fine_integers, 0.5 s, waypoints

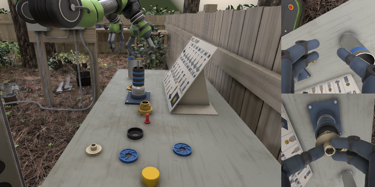R 465 -81 196, -4 3 -100, -72 69 5, 9, tips 0 -13 129, 12 13 131, -12 12 131. L 521 221 192, 0 0 -100, 94 34 0, 29, tips 0 24 145, 12 -23 147, -12 -23 146. Base. Camera -17 -781 365, 53 76 -37, 82 -57 1
46461,-8136,19634,12297,-28590,-718,901,0,-1332,12907,1151,1344,13087,-1152,1213,13060,52124,22124,19233,17975,25747,-39,2898,0,2351,14498,1152,-2253,14675,-1151,-2261,14642,0,0,0

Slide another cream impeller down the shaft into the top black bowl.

46476,-8208,16543,12288,-28591,-711,0,0,-958,12767,1151,813,12812,-1152,767,12814,52137,22052,19237,17869,25845,-17,2921,0,2448,14495,1152,-2304,14675,-1152,-2317,14638,16,-18,2
